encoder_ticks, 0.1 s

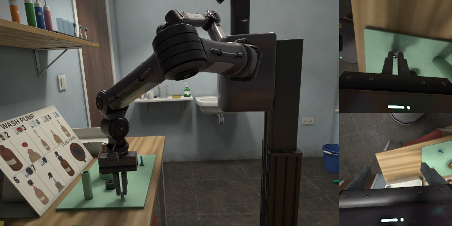R joints 161 38 -128 119 -78 51 157, 382 -185 363, 0 0 -100, 0 100 0, 110. L joints 104 62 -125 102 -66 1 50, 446 343 38, 0 0 -100, 98 21 0, 9. Torso joints 763. Base. Camera 165 951 415, 18 -96 -21, -98 -18 -5
3876,2483,594,3399,1157,2624,3837,110,3227,2755,621,3208,1298,2063,2618,9,763,0,0,2048

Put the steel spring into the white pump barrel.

3876,2483,594,3399,1157,2624,3837,110,3246,2764,632,3219,1271,2071,2620,9,763,0,0,2048
